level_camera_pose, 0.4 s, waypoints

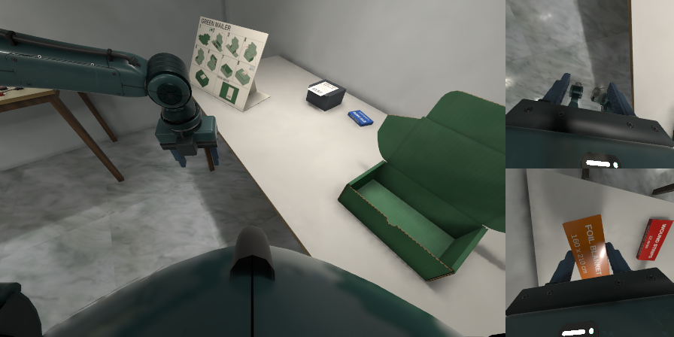R 736 381 162, 5 100 -2, -57 2 -82, 57. L -130 339 323, -1 99 14, 100 0 7, 70. Base. Head 0 49. Camera 471, 0 75 66, 100 0 0
R684595290505600498443502418057 L468585331499599514600500507070 B500500500 E500500

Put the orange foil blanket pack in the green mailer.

R669593273505600500486501401052 L468585331499599515600500508070 E499497
